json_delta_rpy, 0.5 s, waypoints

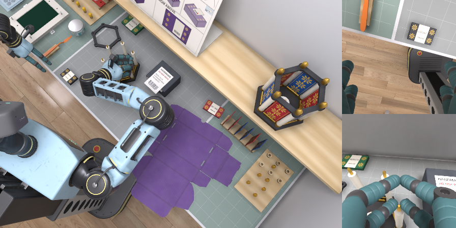R 523 -16 164, 86 -12 -50, -13 -99 0, 0, tips 19 -5 130, 19 8 130, -19 9 131, -19 -9 131. L 327 323 190, 0 0 -100, 0 -100 0, 112, tips 19 66 131, 19 -66 131, -19 -66 131, -19 66 131. Base. Camera 162 -431 1154, 24 14 -96, 50 -87 0

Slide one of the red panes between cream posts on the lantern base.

{"right": {"position": {"x": -6.1, "y": 0.9, "z": 47.7}, "rotation": {"roll": 0.0, "pitch": 0.1, "yaw": 0.0}, "grip": 0.16, "thumb": {"thumb_x": 0.0, "thumb_y": -11.2, "thumb_z": 1.0}, "index": {"index_x": 0.0, "index_y": 9.1, "index_z": 1.0}, "middle": {"middle_x": 0.0, "middle_y": 7.3, "middle_z": 0.0}, "ring": {"ring_x": 0.0, "ring_y": -7.2, "ring_z": -0.1}}, "left": {"position": {"x": -0.6, "y": 0.1, "z": -0.1}, "rotation": {"roll": 0.0, "pitch": -0.1, "yaw": 0.0}}, "base": {"forward": -0.2, "left": 0.1, "turn_left": 0.0}}
